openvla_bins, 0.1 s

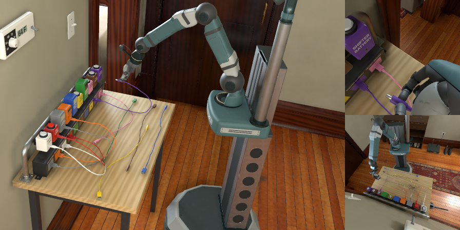R -266 -165 2129, -49 87 -4, -7 1 100, 0, tips 17 35 106, 20 55 108, 7 45 63. Base. Camera 1216, 11 -83 -55

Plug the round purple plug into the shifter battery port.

118 126 137 125 135 131 0 128 128 128 128 128 128 128 128 128 128 128 128
